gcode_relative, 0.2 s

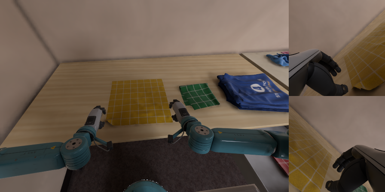R 453 -184 852, 47 0 -88, 88 0 47, 35, tips 15 22 124, 21 72 126, 4 72 125. L 450 166 855, 47 0 -88, -88 0 -47, 34, tips 15 -22 125, 21 -71 125, 4 -72 125. Base. Head -6 49. Camera 158 -8 1329, 66 -7 -75, -10 -99 0

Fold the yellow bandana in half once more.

T1 G91 G1 X-1.0 Y-1.6 Z12.3 A0.3 B1.9 C0.0 S39.4
T1 M100 (thumb) -0.1 -1.0 0.0
T2 G91 G1 X0.7 Y0.6 Z10.7 A0.0 B1.9 C0.0 S39.1
T2 M100 (thumb) -0.1 1.0 0.0
T2 M100 (index) 0.0 -0.6 0.0
T2 M100 (middle) 0.0 -0.7 0.0
